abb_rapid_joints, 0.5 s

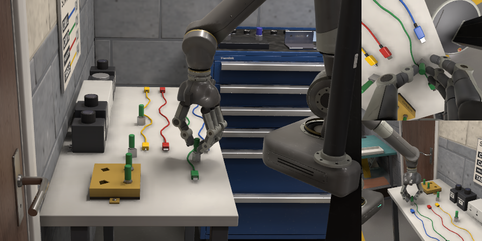R joints -25 2 23 133 -15 52 -164, 299 266 912, 0 0 -100, -94 -33 0, 15, tips 0 -19 175, 30 28 178, 0 19 176, -30 28 178. Torso joints 667. Base. Camera -770 1349 1553, 67 -64 -36, -68 -73 3
MoveAbsJ [-25.4,1.9,23.1,133.3,-15.0,52.4,-163.8], vmax, fine, tool0;
g_MoveTo 14.7;
Set_thumb [0.0,-19.3,174.7];
Set_index [30.3,27.8,178.2];
Set_middle [0.0,18.7,175.8];
Set_ring [-30.3,27.5,177.9];
Set_torso [667.5];
Set_base [0.0,0.0,0.0];

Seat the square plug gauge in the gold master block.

g_MoveTo 0.0;
Set_thumb [0.0,-9.0,173.4];
Set_index [30.3,27.7,178.2];
Set_middle [0.0,12.4,173.8];
Set_ring [-30.3,27.4,177.9];
Set_base [0.1,0.0,0.0];
